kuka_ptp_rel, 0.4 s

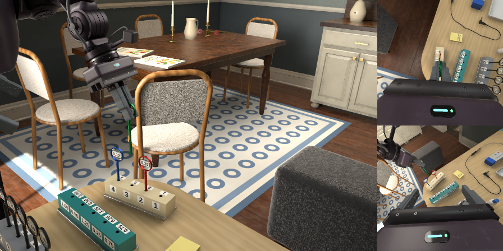R joints 48 48 -27 116 -75 1 -93, 500 -76 315, 31 73 -60, 85 -51 -17, 110. L joints 120 39 -117 119 -71 -13 -3, 515 164 234, 48 8 -87, 17 -99 0, 5. Torso joints 748. Camera 1052 -304 520, -57 72 -41, 78 63 3

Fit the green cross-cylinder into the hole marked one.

R: PTP_REL {A1 0.11, A2 -0.09, A3 -0.10, A4 -0.23, A5 -0.03, A6 0.00, A7 -0.10}
L: PTP_REL {A1 -0.08, A2 -2.25, A3 1.59, A4 -13.91, A5 0.64, A6 5.22, A7 -10.90}
L: GRIP(0.2)
